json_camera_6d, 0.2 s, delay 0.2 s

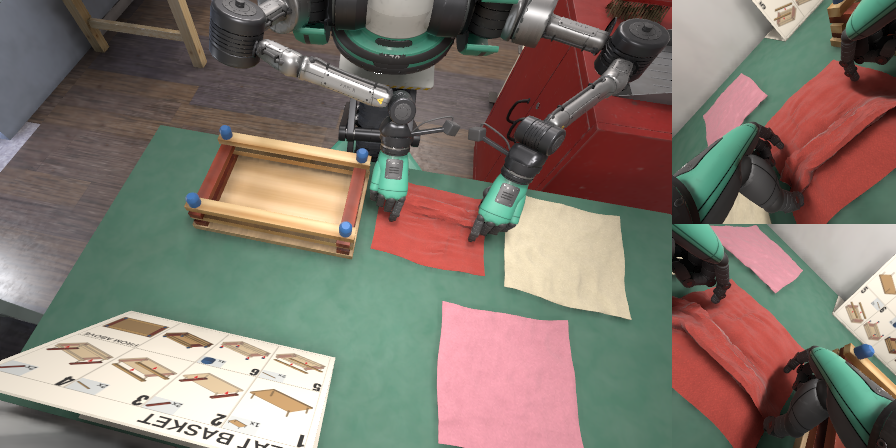R 131 -54 808, 2 35 94, -11 93 -35, 47, tips 15 4 124, 15 89 126, 6 44 75, -10 40 66, -22 39 60. L 316 -5 784, 3 36 93, 42 -85 32, 46, tips 15 -5 125, 15 -89 125, 6 -44 74, -10 -40 66, -22 -39 59. Base. Camera 1511, 1 -48 -88
{"right": {"position": [0.131, -0.054, 0.808], "rotation": [0.993, 0.099, -0.063, -0.115, 0.931, -0.346], "gripper": 0.047, "thumb": [0.015, 0.004, 0.124], "index": [0.015, 0.089, 0.126], "middle": [0.006, 0.044, 0.075], "ring": [-0.010, 0.040, 0.066], "little": [-0.022, 0.039, 0.060]}, "left": {"position": [0.316, -0.005, 0.784], "rotation": [-0.909, -0.376, 0.179, 0.416, -0.852, 0.319], "gripper": 0.046, "thumb": [0.015, -0.005, 0.125], "index": [0.015, -0.089, 0.125], "middle": [0.006, -0.044, 0.074], "ring": [-0.010, -0.040, 0.066], "little": [-0.022, -0.039, 0.059]}, "base": [0.000, 0.000, 0.000]}

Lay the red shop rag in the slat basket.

{"right": {"position": [0.131, -0.051, 0.812], "rotation": [0.993, 0.099, -0.063, -0.115, 0.931, -0.346], "gripper": 0.047, "thumb": [0.015, 0.004, 0.124], "index": [0.015, 0.089, 0.126], "middle": [0.006, 0.044, 0.075], "ring": [-0.010, 0.040, 0.066], "little": [-0.022, 0.039, 0.059]}, "left": {"position": [0.316, -0.002, 0.788], "rotation": [-0.909, -0.376, 0.180, 0.416, -0.852, 0.319], "gripper": 0.047, "thumb": [0.015, -0.005, 0.125], "index": [0.015, -0.089, 0.125], "middle": [0.006, -0.044, 0.075], "ring": [-0.010, -0.040, 0.067], "little": [-0.022, -0.039, 0.060]}, "base": [0.000, 0.000, 0.000]}
